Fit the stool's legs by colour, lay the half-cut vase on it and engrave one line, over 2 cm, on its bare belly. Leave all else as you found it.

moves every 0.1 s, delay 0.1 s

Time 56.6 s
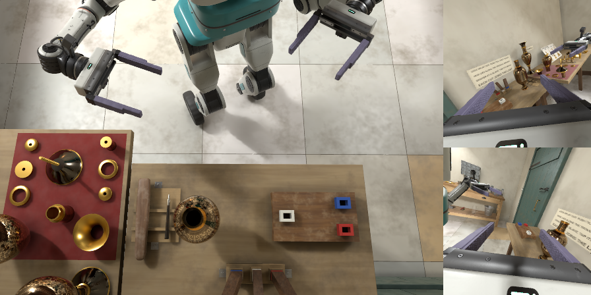C575 R454683336595510469471485406128e406703426 L558674351437507422424517563128e576726446

hold
R500497500 L500497500
R500490500e500491500 L500490500e501491499
R500483500e500482500 L500483500e500482501
R500480500e501478500 L500480500e499478502
R500483500e501481501 L500483500e498480502
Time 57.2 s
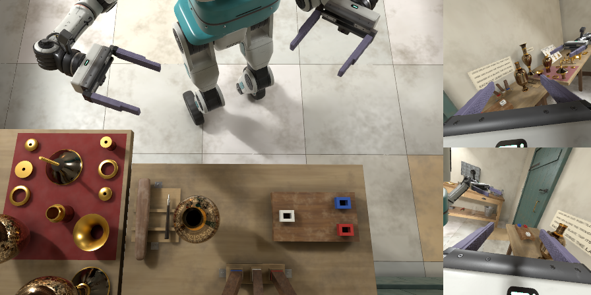C575 R454677336595510469471485406128e406696426 L558667351437507422424517563128e576720446

R500489500e501487501 L500489500e498487501
hold
hold
hold
hold
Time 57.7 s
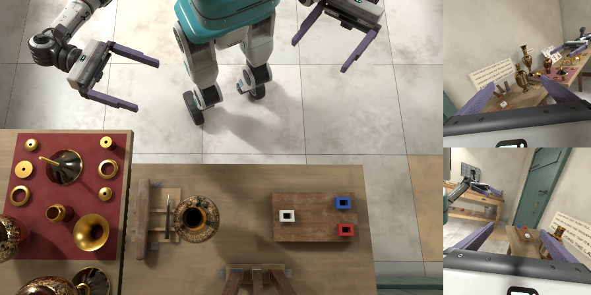C575 R454674336595510469471485406128e406693426 L558665351437507422424516563128e576717446

hold
B500500494
B500500483
B499500470
B499500458
R499500501 L499500500 B499500448
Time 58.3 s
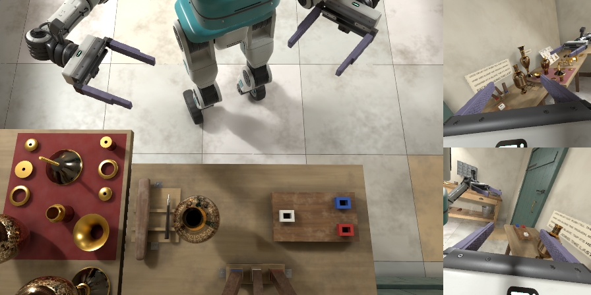C575 R448674340592510463465485408128e405693434 L552665348432507427428516568128e576717441

B499500439
B499500432
B499500428
B499500426
B499500425
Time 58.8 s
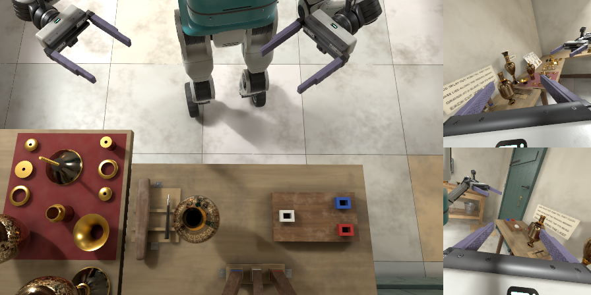C575 R426674358580510441443485419128e409693461 L529665339416507446447517583128e575717423

B499500427
B499500432
L500500500 B499500439
B499500448
B499500458
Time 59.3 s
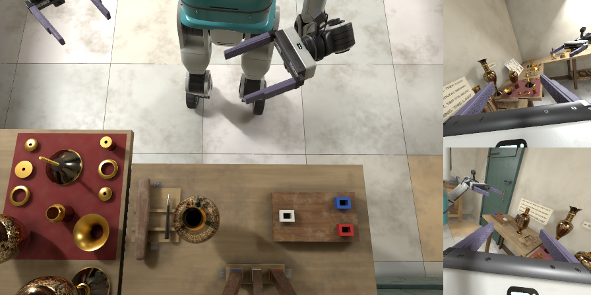C575 R410674380564510424425485435128e416693481 L505665337406507467469517593128e571717409

B499500469
B500500482
L501500500 B502500495
R500500498 L501500499 B510500506
L501500499 B524501516
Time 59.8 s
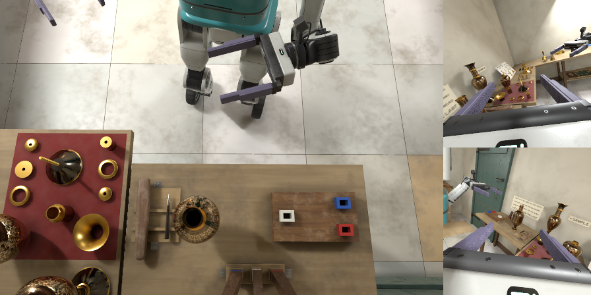C575 R404674389556510418419485443128e420693488 L495664337403507476478517596128e568717401

R500500498 B538501525
R501500497 B549501532
B556502536
R500501499 B559502538
L501500499 B557502537
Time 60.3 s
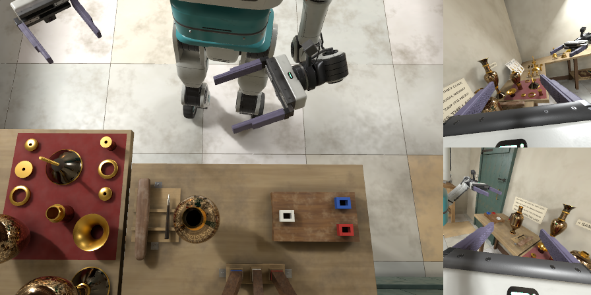C575 R406674359564510424425485435128e412693460 L501664316406507467469517593128e567717387

R500500500 B551502533
B541501527
B528501519
L499500502 B513500509
R499499503
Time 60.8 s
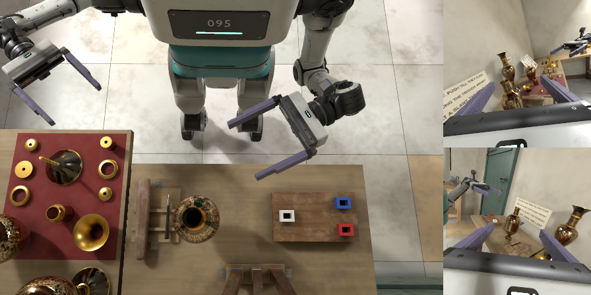C575 R411674322572510432433485427128e406693424 L511665291410507457458516589128e568717370

R499499503
hold
hold
hold
hold
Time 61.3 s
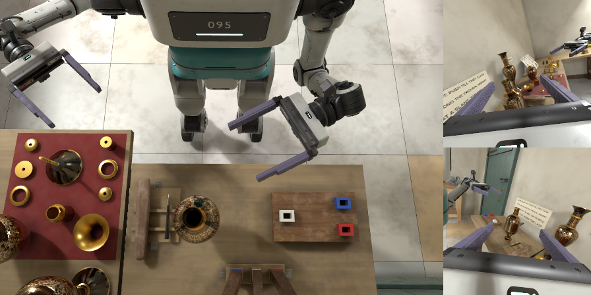C575 R411674322572510432433485427128e406693423 L511665291410507456458516589128e568717370

L495503497507498496491
L491507494515495492477
L488510493521494489500
L486511493524492488465e502486445
L486511493525490487500e504479439
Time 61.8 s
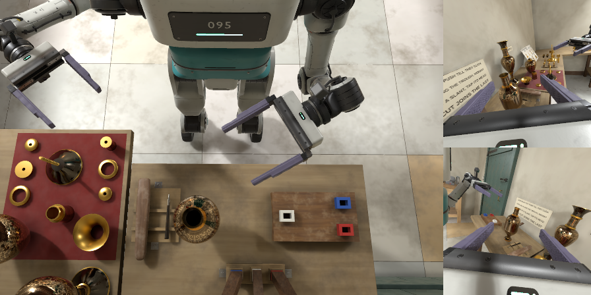C575 R411674322572510432433485427128e406693423 L507668288416529454453501588116e571713352

L487510494525488488479e515469438
L490509495524485490500e519463442
L492507497522482492496e513460448
L494505500519478493500e506460455
L496503502515475495500e500460461
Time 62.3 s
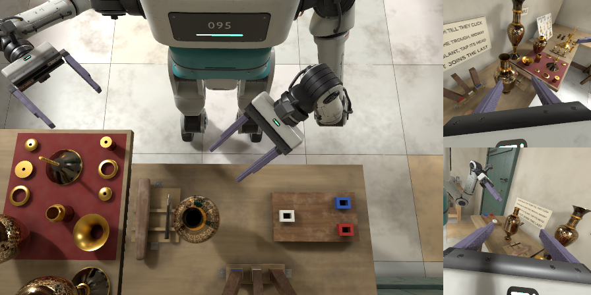C575 R411674322572510432433485427128e406693423 L501673286438564454428477565080e577694322

L499502503512473497500e496460465
L501501503510472497500e499451465
L504503502508472497500e505437467
L509508498507471496500e509433472
L520517488506473495500e510450485
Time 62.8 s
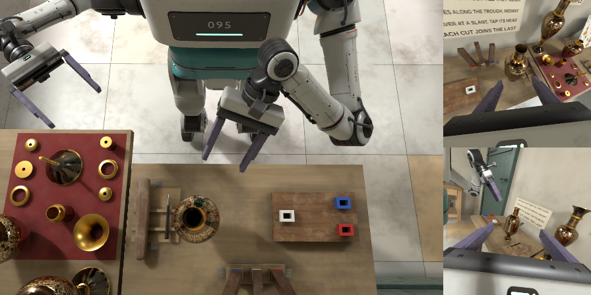C575 R411674322572510432433485427128e406693423 L501675287471577443404475515080e578664304

L528525478504476493500e515469495
L532532471502484493500e527475503
L534534467499492493500e537473509
L536534465498497493500e538482513
L535534464497500493500e530497514
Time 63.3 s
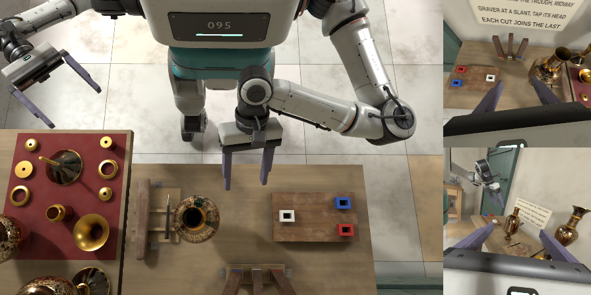C575 R411673322572510432433485427128e406692423 L518690272501580441402488483080e593649306

L533534465497500493500
L531531467497500493500
L525524474498500494500
L518518483499500496500
L508509491
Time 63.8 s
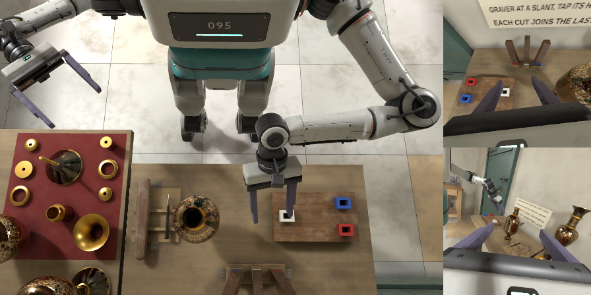C575 R411674322572510432433485427128e405693423 L534706255511577437402500482080e601653311

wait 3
L500500500
hold
hold
L500508489499497500495
L500518476499494500485
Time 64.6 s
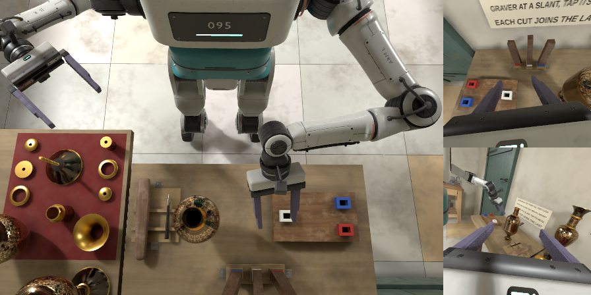C575 R411674322572510432433485427128e405693423 L536708253512577437402500482080e600655311

L500527464499491499500
L501531456498488499479
L501533455497487500500
L501532457497489500496e465513490
L501526466498491500500
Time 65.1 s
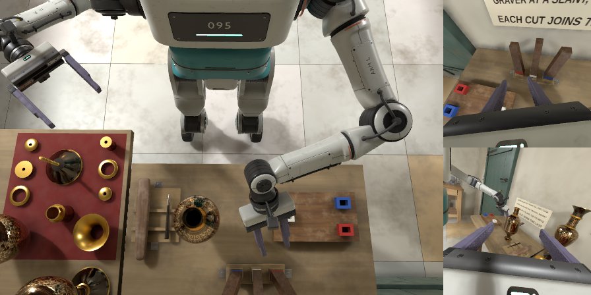C575 R411674322572510432433485427128e406693423 L536724232525575439407500462052e584662305

L500518476498494500500
L500509487499497500500
hold
hold
hold
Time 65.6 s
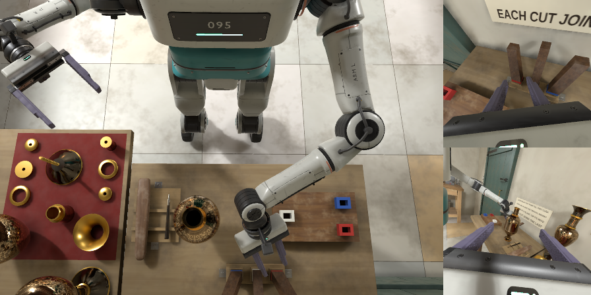C575 R411674322572510432433485427128e406693423 L537731223531574440411500455052e577665304

hold
L503508494500500499500
L506516488
L507519486500500499500
L507517486
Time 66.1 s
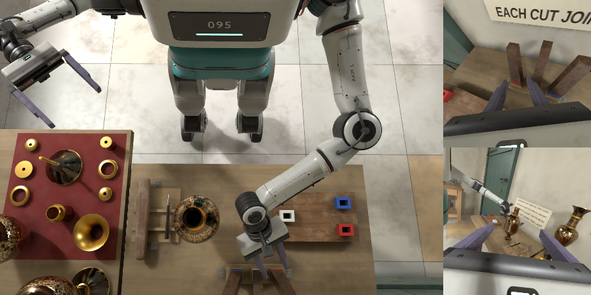C575 R411674322572510432433485427128e406693423 L538735219531574440411501455052e574667304

L506515487
L506512490
L503507495
L501502498500500500460
L500500500500500500460
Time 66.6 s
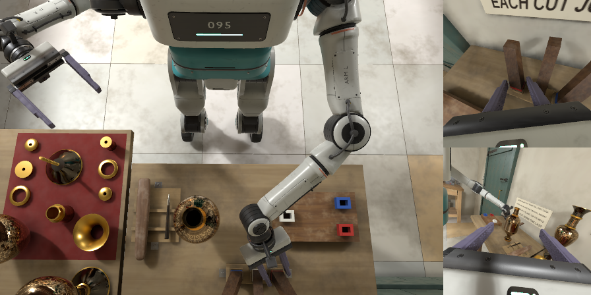C575 R411674322572510432433485427128e406693423 L541741214532573440411502455052e571669304

L500499500500500500460
hold
hold
L500500500500500500460
L500500500500500500490
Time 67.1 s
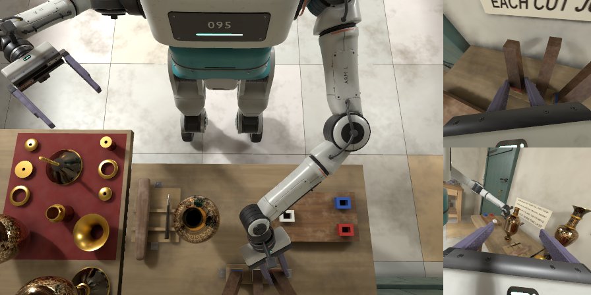C575 R411674322572510432433485427128e406693423 L541741214532573440411502455041e571669304

L500500500500500500490
L500500500500500500490
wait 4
L500490500
L500478501
L501467505
L505464509499500499500
L524469512
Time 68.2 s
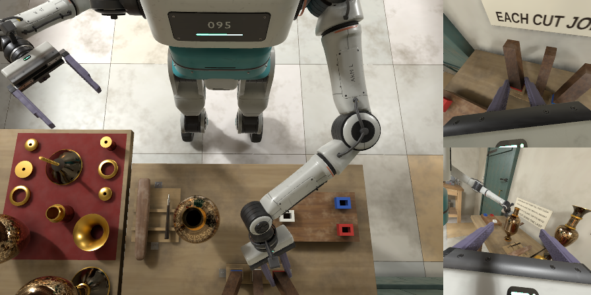C575 R411674322572510432433485427128e406693423 L541731216532573440411501455041e575665304

L544479514498500499500
L555486516498501499500
L556488518498500499500e551488523
L553490523499500499500e548487527
L551493528e545490532
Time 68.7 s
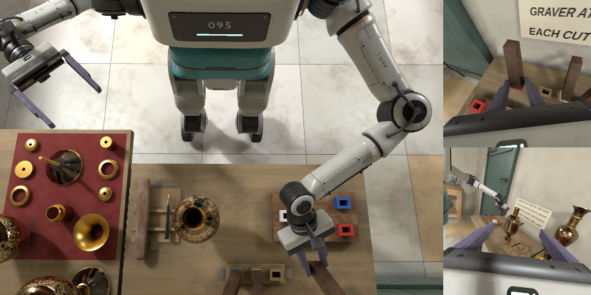C575 R411674322572510432433485427128e406693423 L569720226532570436410501456041e605657315

L548496533500499500500e542492536
L544499537e539492539
L540505537500499501500e534492540
L534511532
L520519519
